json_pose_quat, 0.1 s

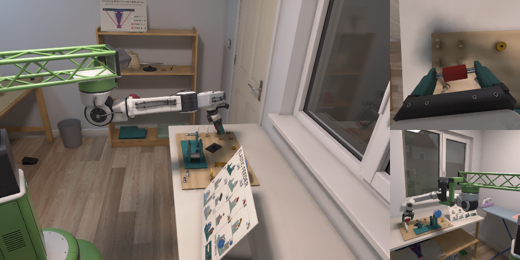R 1024 72 885, 39 -6 -92, -24 -97 -4, 87. Base. Camera 109 -1098 1659, 47 74 -47, 85 -52 3
{"arm": {"position": [1.024, 0.072, 0.885], "rotation": [0.005, 0.973, -0.120, 0.199], "gripper": 0.087}, "base": [0.000, 0.000, 0.000]}

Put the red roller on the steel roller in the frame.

{"arm": {"position": [0.993, 0.054, 0.902], "rotation": [-0.023, 0.975, -0.045, 0.217], "gripper": 0.079}}
